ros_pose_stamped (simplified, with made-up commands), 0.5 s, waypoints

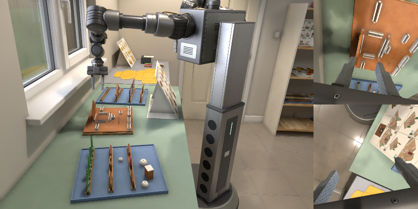R 371 -105 345, 0 0 -100, 0 100 0, 110. L 367 556 187, -28 20 -94, -57 -82 0, 40. Base. Camera -851 1136 636, 71 -59 -38, -63 -77 3
right_pose: {position: {x: 0.3707, y: -0.1046, z: 0.3452}, orientation: {x: 0.000, y: 1.000, z: -0.001, w: 0.000}}
right_gripper: {position: 0.1100}
left_pose: {position: {x: 0.3673, y: 0.5559, z: 0.1873}, orientation: {x: -0.941, y: 0.291, z: 0.166, w: 0.052}}
left_gripper: {position: 0.0402}
base: {forward: 0.0000, left: 0.0000, turn_left: 0.000}

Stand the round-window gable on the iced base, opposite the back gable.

right_pose: {position: {x: 0.3720, y: -0.1055, z: 0.3448}, orientation: {x: 0.000, y: 1.000, z: 0.000, w: 0.000}}
left_pose: {position: {x: 0.4796, y: 0.4150, z: 0.1838}, orientation: {x: -0.931, y: 0.321, z: 0.167, w: 0.058}}
left_gripper: {position: 0.0292}
